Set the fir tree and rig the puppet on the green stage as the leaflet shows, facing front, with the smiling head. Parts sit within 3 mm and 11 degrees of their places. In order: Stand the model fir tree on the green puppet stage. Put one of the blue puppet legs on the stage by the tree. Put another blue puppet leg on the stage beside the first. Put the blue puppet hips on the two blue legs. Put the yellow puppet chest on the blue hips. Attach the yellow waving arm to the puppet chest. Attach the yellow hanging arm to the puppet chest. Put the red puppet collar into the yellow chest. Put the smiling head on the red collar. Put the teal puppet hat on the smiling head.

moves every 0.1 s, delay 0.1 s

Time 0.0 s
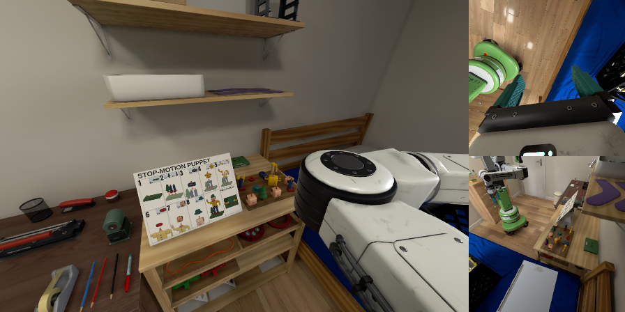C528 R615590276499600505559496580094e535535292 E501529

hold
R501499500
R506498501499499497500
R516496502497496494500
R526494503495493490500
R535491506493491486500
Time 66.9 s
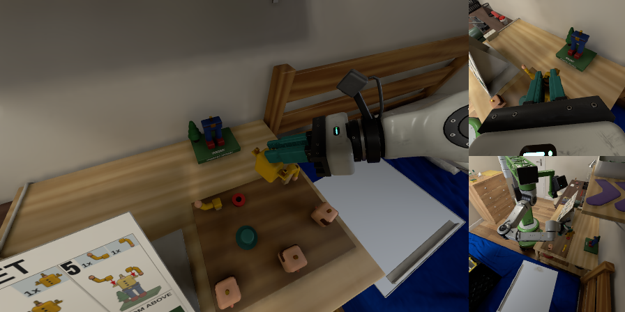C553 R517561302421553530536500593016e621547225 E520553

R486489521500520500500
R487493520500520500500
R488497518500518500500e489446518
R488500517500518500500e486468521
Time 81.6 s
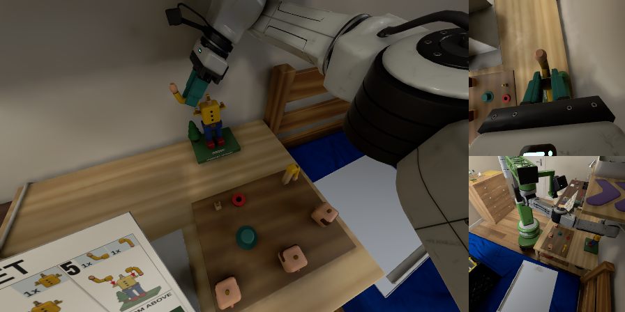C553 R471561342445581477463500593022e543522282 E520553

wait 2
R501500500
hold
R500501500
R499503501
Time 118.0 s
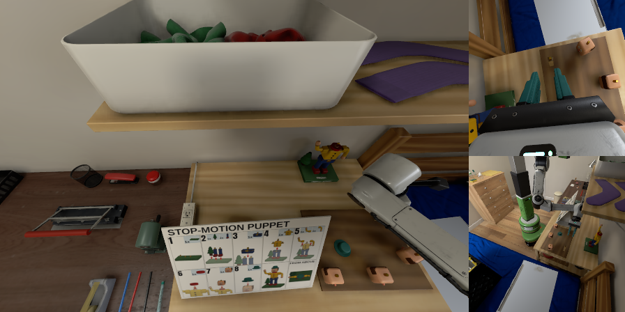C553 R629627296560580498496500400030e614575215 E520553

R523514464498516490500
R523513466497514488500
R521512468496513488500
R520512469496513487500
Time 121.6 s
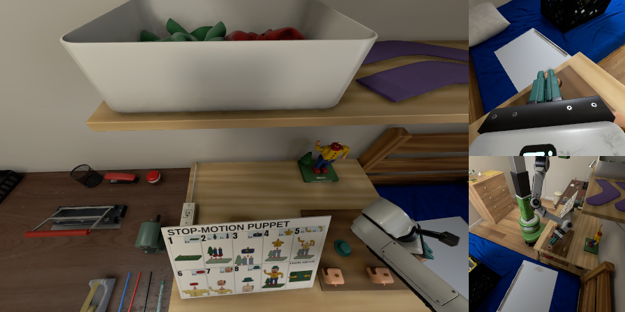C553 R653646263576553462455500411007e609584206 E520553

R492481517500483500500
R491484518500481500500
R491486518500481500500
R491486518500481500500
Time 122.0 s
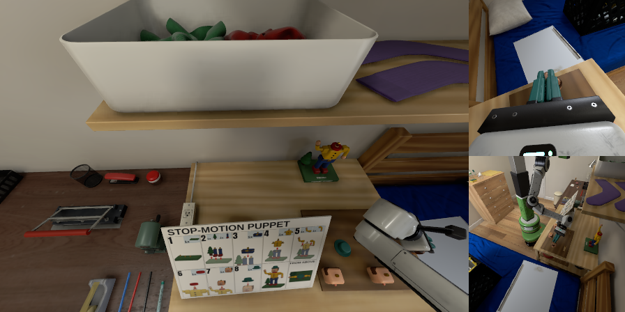C553 R650638270582553480477500403007e615578202 E520553

R490486519500480500500
R491486519500480499500
R490486519500480499500
R489486519500481500500
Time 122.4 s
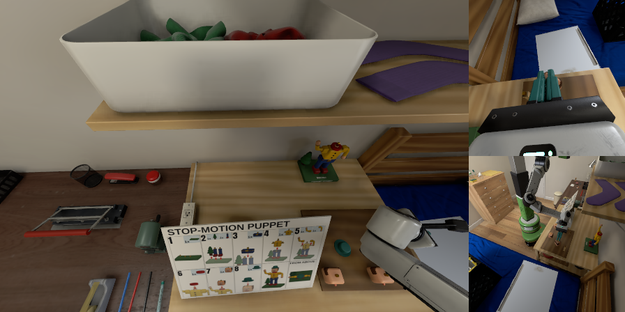C553 R646631278585553508509500400007e619572199 E520553

R489486519500481500500
R490486519500480500500
R489487518500480500500
R489487518500480500500
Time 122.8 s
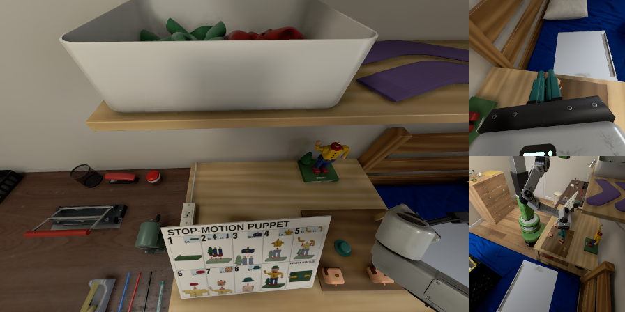C553 R641626287579553531537499407007e623564196 E520553

R488488519500480500500
R488488520500481501500
R488488519500481500500
R487488519500480500500
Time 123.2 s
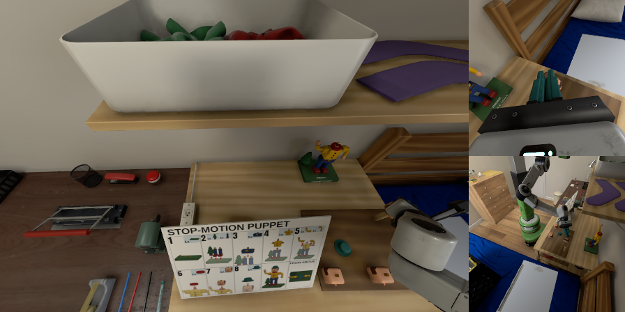C553 R636621295567553552561499421007e626556194 E520553

R487488519500480500500e505479498
R487488519500480500500e504480500
R487489519500480500500e504481498
R486489519500480500500
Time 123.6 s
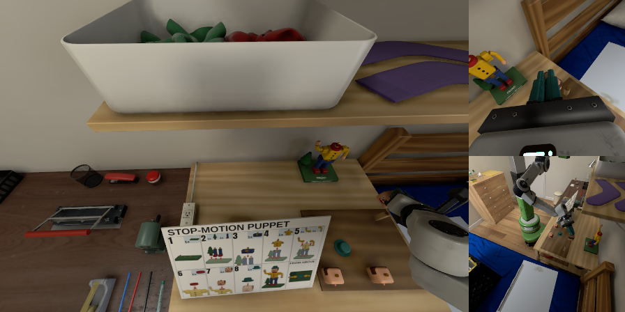C553 R631617303550553569581499442007e628548193 E520553

R486488519501480500500
R486488519501480500500
R486489518500481501500
R487488517500481500500
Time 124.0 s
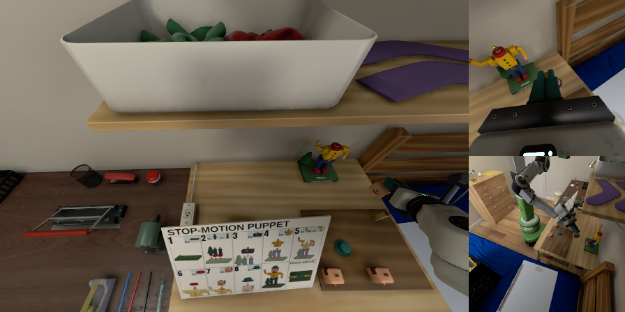C553 R626612310531553579593499464007e629542192 E520553

R486488517500480500500
R486489517500480500500
R486488517500480500500
R486488516500481500500
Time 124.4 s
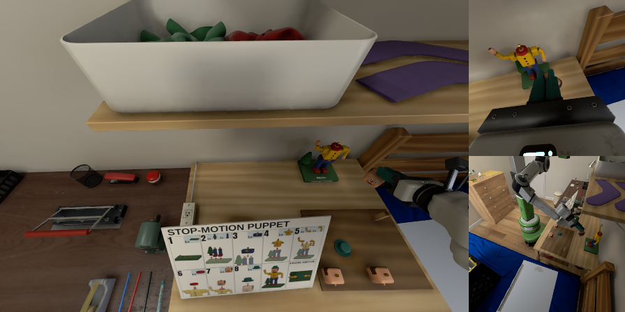C553 R620608317507553584600499492007e629540194 E520553

R486488516500481500500
R486489516500480501500
R486489515500480501500
R486489514501481500500
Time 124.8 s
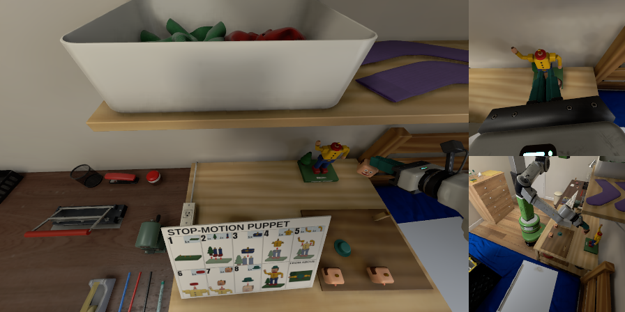C553 R613603325479553582597500524007e629541198 E520553

R485488515501481500500
R486488515500480500500
R486488514500480500500
R487489515500481500500
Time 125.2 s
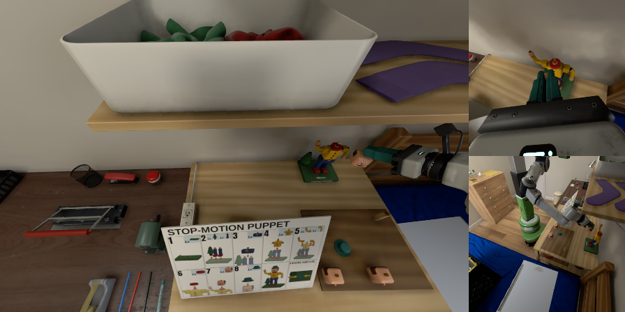C553 R608599331460553575588499548007e627543207 E520553

R487490520500481500500
R487490527500483500500
R490493538500489500500e477500554
R494497543500495500500e472505554
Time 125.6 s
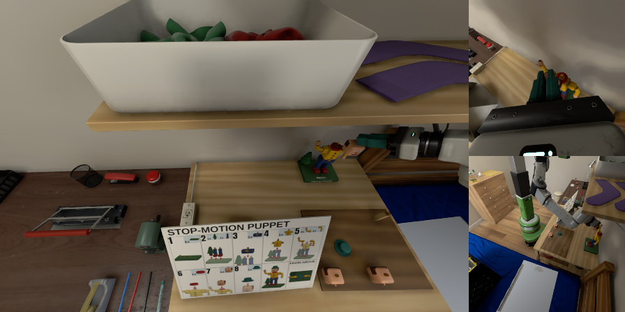C553 R602594341440553560570500571007e622544223 E520553

R497506534e475509541
R500512519
R501509507
R500504502
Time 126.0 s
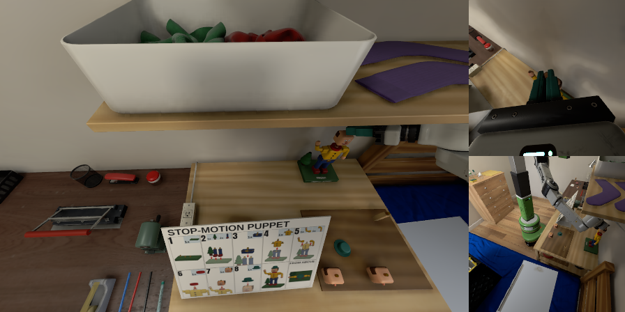C553 R601597353438553558568500573007e612547241 E520553

hold
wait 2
R501500500
R502501501
R502503501
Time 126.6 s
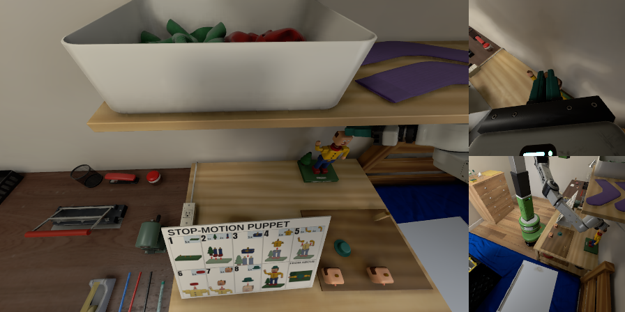C553 R601598353438553558569500573007e612548241 E520553

R501504500
R500505500
R501505500
R500505500
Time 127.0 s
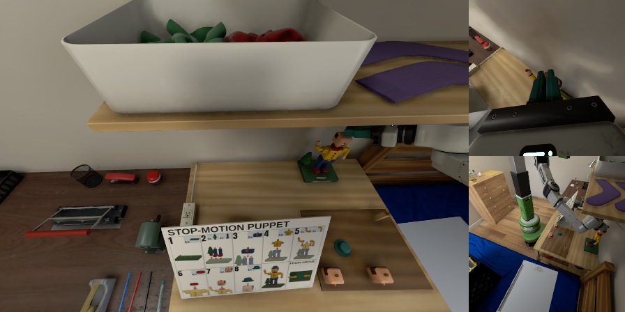C553 R602600354438553558569500573007e611549242 E520553

R500504500
R500504500
R500505500
R500504499
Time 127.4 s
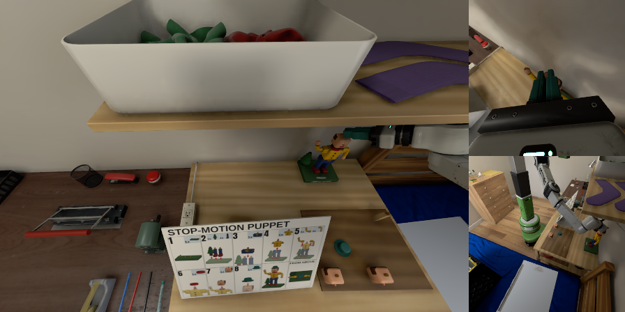C553 R602602354438553558568500573007e610551243 E520553

hold
hold
hold
R500500500500500500517
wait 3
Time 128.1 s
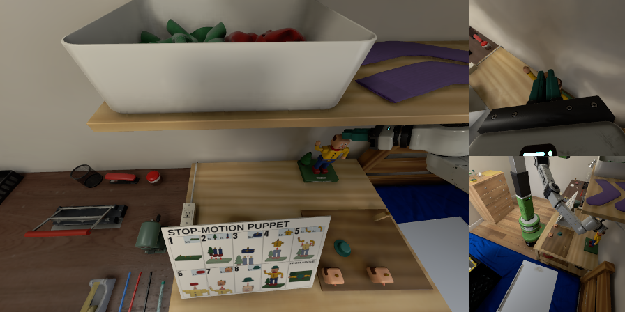C553 R602603354438553558569500573007e609552243 E520553

hold
R500499500
hold
hold
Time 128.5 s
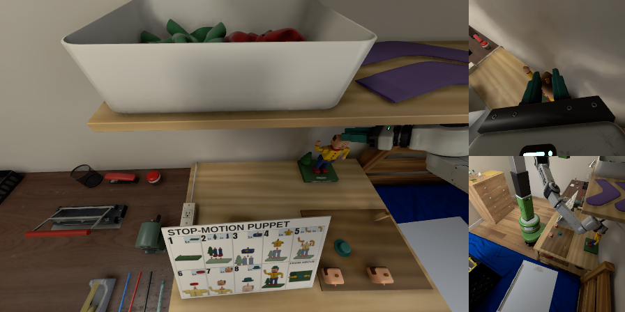C553 R602603354438553558569500573024e609552243 E520553

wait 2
R503490496
R507482490500499500500
R508488476500496500500
R504504464500491500500
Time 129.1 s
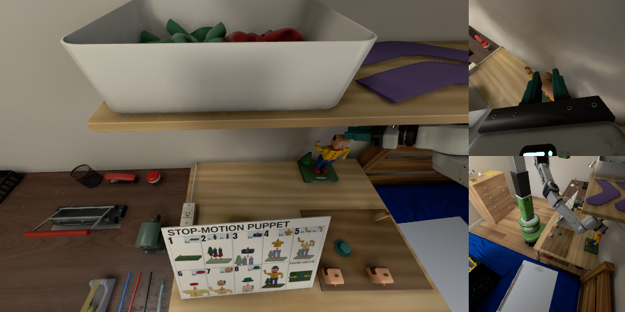C553 R604599352438553558568500573024e612549241 E520553

R502518456500488500500
R499528452500487500505
R498533450500486500500
R498532450500486500516e507512482
